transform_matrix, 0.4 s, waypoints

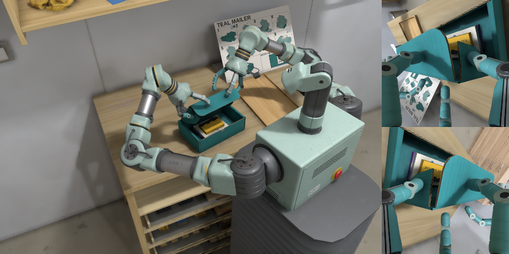R 473 -60 181, -11 63 -77, 16 78 61, 79, tips 0 -48 147, 41 24 146, -40 24 147. L 478 76 181, -14 -62 -77, -11 78 -61, 79, tips 0 48 147, 41 -24 147, -41 -24 147. Base. Camera -399 680 1061, 61 -40 -68, -58 -81 -5
right matrix: -0.980 0.163 -0.110 0.473 0.059 0.777 0.627 -0.060 0.188 0.608 -0.771 0.181; gripper: 0.079; thumb: 0.000 -0.048 0.147; index: 0.041 0.024 0.146; middle: -0.040 0.024 0.147
left matrix: -0.983 -0.114 -0.145 0.478 0.000 0.785 -0.620 0.076 0.184 -0.609 -0.772 0.181; gripper: 0.079; thumb: 0.000 0.048 0.147; index: 0.041 -0.024 0.147; middle: -0.041 -0.024 0.147
base: 0.000 0.000 0.000

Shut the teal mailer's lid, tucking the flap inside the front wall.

right matrix: -0.998 -0.055 0.039 0.439 -0.027 0.853 0.522 -0.065 -0.062 0.519 -0.852 0.138; gripper: 0.077; thumb: 0.000 -0.045 0.147; index: 0.040 0.023 0.146
left matrix: -0.994 0.106 0.012 0.444 0.084 0.848 -0.523 0.084 -0.066 -0.519 -0.852 0.137; gripper: 0.076; thumb: 0.000 0.045 0.147; index: 0.040 -0.023 0.147
